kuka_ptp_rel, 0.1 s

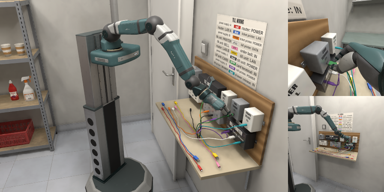R joints 4 73 71 -20 55, 824 -23 1083, 51 45 -73, 70 -71 5, 3, tips 16 34 124, 16 59 126, 6 45 63. Torso joints 936. Base. Camera 1098 -1096 1664, -54 73 -41, 81 58 -3

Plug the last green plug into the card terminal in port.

PTP_REL {A1 -0.04, A2 0.07, A3 -0.17, A4 0.10, A5 0.03}
GRIP(0.0)
